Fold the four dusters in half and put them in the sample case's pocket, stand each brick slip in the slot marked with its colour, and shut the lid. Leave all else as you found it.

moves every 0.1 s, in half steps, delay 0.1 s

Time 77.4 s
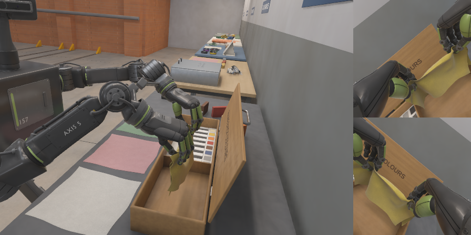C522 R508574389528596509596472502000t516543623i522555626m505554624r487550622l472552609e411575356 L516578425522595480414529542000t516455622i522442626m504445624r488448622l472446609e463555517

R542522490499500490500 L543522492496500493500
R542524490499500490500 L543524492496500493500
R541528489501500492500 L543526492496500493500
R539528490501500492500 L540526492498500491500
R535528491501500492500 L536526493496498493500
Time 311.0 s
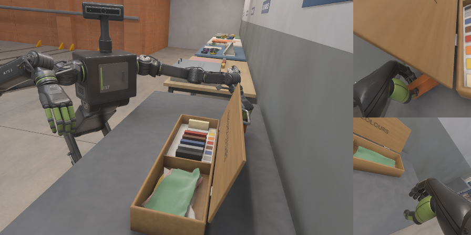C522 R423579422512598488568483429037t515521624i521573626m504573625r487573621l472575610e332566464 L587611530503600496451505587014t516468624i524438625m506439625r490459557l479460552e534577615

L509450574498506501500
L495450573498510501500
L477450565500512500500t502476491r500498499l500499499
L458450555500516500500
L441454545500520500500
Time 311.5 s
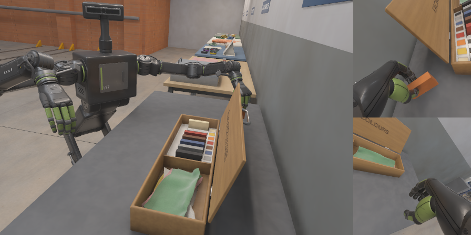C522 R423578422512598488568483429037t515521624i521573626m504573625r487573622l472575610e332566464 L585599548502600495458506591014t516468624i524438625m506439625r490458556l478459551e531573628

L430458539500524500500e480480554
L422464533500528500500e479476552
L416470519500530500500
L412476505500530500500
L413480488500532503500
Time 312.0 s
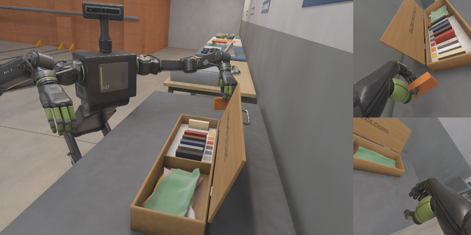C522 R422578422512598488568483429037t515521624i521573626m504573625r487573622l472575610e332566464 L566590556502600495481506598014t516468624i524439625m506439625r490457556l478459551e526568642

L417486474500532503500
L428490459501530502500
L439492447500526500500
L445494434498524501500
L449496425500522500500
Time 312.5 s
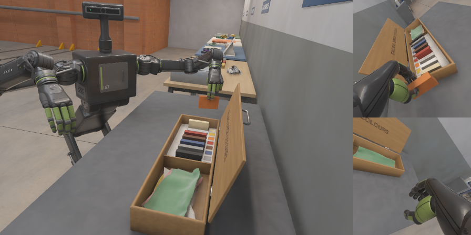C522 R422578422512598488568483429037t515521624i521573626m504573625r487573622l472575610e332566464 L546588547500600494508506600014t516468624i524439625m506439625r490457556l478459551e527568640

L455496420500518500500
L464498418498512501500
L471504417500508503500
L475510416500506500500
L476516420e508506430
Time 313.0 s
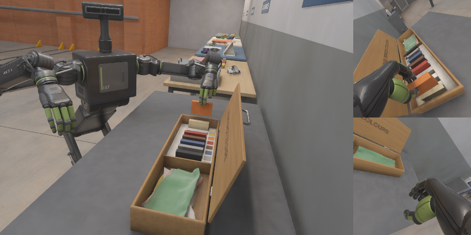C522 R423578422512598488568483429037t515521624i521573626m504573625r487573622l472575610e332566464 L536589523498600495521505598014t516468624i524439625m506439625r490457556l478459551e534573615

L477522427e504504441
L482532442
L488542455
L492540470t501475491
L496532483
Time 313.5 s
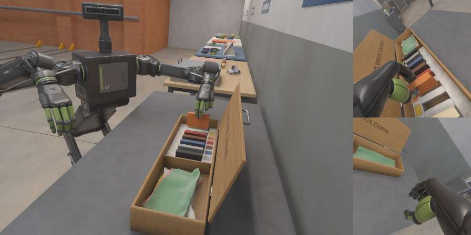C522 R422578422512598488568483429037t515521624i521573626m504573625r487573622l472575610e332566464 L532598508499600495522505598014t516468624i524438625m506439625r490457556l478459551e534575604

L496516493
L497504500
hold
hold
hold
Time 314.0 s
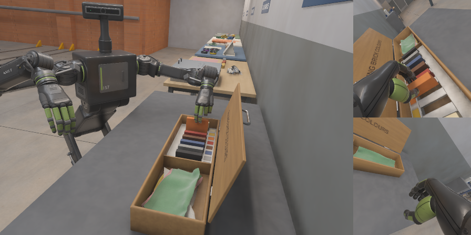C522 R422578422512598488568483429037t515521624i521573626m504573625r487573622l472575610e332566464 L531601506499600495521506598014t515468624i524439625m506439625r490457556l478459551e534577603

hold
hold
L501494504
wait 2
L498496501500502500500
hold
L498498501
L500504500503502500500
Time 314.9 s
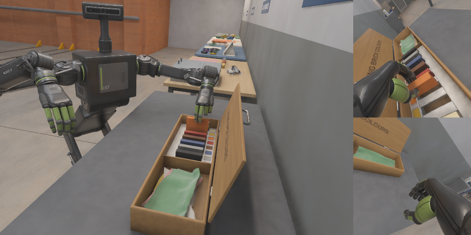C522 R422578422512598488568483429037t515521624i521573626m504573625r487573622l472575610e332566464 L532601506499600495522505597014t515468624i524439625m506439625r490457556l478459551e534577603

L500508500507504502500
L499508498506502500500
L498508501
L500508503
L500508503
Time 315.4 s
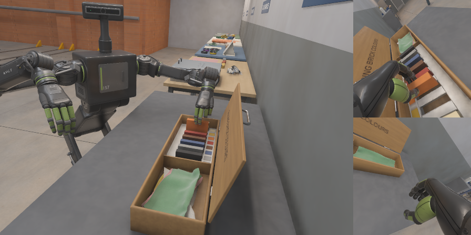C522 R422579422512598488568483429037t515521624i521573626m504573625r487573622l472575610e332566464 L532604506499600498524502597014t515468624i524439625m506439625r490457556l478459551e534578601

L500508503
L500508503
L500506503
L500506503
L500508503
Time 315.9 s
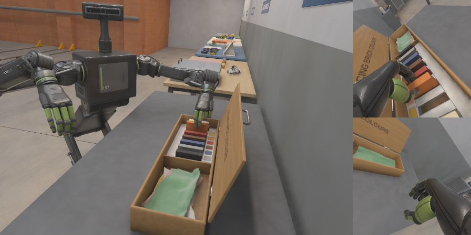C522 R422578422512598488568483429037t515521624i521573626m504573625r487573622l472575610e332566464 L532607506498600498524502597014t515468624i524439625m506439625r490457556l478459551e534579601

L500508503
L498508501
L498508501
L500508503
L500506503
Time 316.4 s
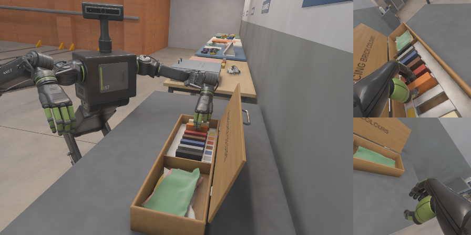C522 R422578422512598488568483429037t515521624i521573626m504573625r487573622l472575610e332566464 L532610506499600498524502597014t515468624i524439625m506439625r490457556l478459551e534580602

L500506503
L498508501
L500508503
L500508503
L500508503
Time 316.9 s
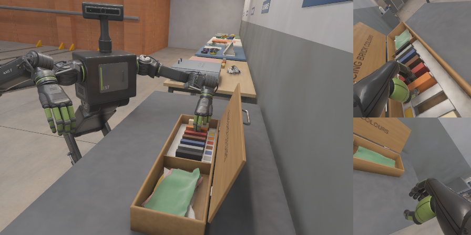C522 R422578422512598488568483429037t515521624i521573626m504573625r487573621l472575610e332566464 L532613506498600498524502597014t515468624i524439625m506439625r490457556l478459551e533582603

L498508501
L500506500
L498496501
hold
hold
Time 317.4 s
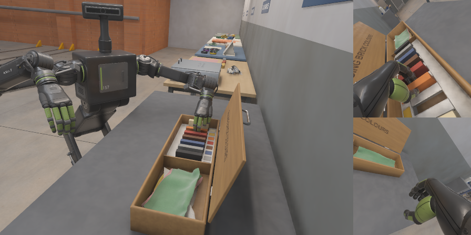C522 R422578422512598488568483429037t515521624i521573626m504573625r487573622l472575610e332566464 L532614506499600498523502597014t515468624i524439625m506439625r490457556l478459551e533582603

hold
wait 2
L501498502t500486495i499506498m500507497
Lt500499500i500501500m500501500
L500498503t500502500i500498500m500498500
Lt500503500i500496500m500496500
